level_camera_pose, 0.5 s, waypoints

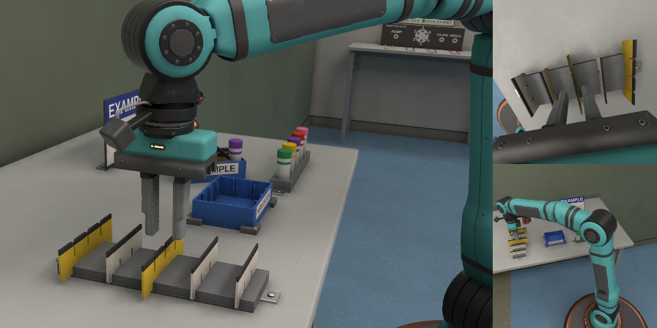R -83 271 604, 1 100 0, -97 0 26, 24. Camera 342, 2 29 96, 100 -6 0
R479568401501600500403500526024

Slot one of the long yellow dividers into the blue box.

R479575401
